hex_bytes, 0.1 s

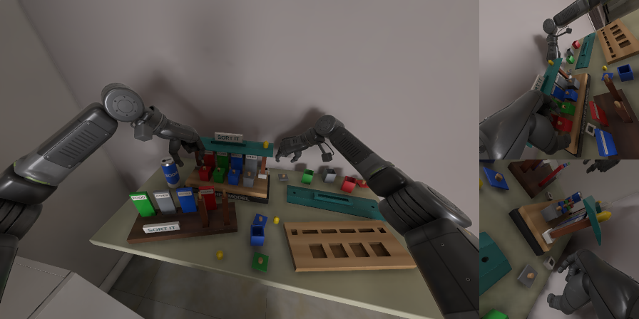R 199 409 564, 3 92 40, -100 1 6, 29, tips 15 16 124, 15 77 125, 7 44 75, -10 40 66, -21 39 60. L -153 289 403, -2 100 10, -86 3 -51, 29, tips 15 -17 124, 15 -77 125, 6 -44 74, -10 -40 66, -22 -39 60. Base. Camera 497, 0 58 81, 100 0 0

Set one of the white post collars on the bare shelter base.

807866873800800800B1380080080080080080080080080080080080080080080080E8028CF80D7F48E1B0F800800800800800800800800800800800800800800800800800800
